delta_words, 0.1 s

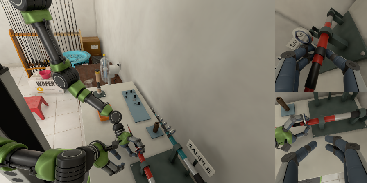R -27 572 268, 61 78 16, 28 -2 -96, 18, tips 0 -18 145, 12 17 146, -12 17 146. L 73 667 359, 76 1 -65, -28 91 -31, 14, tips 0 15 145, 12 -18 146, -12 -13 145. Base. Camera 747, 5 61 79, 100 -9 0

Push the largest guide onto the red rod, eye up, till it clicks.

R near 2 tipaway 0 open 1t500500500i500500500m500500500 L left 6 up 1 away 12 tipaway 0 close 14t500494498i500509498m500502499 B500500499
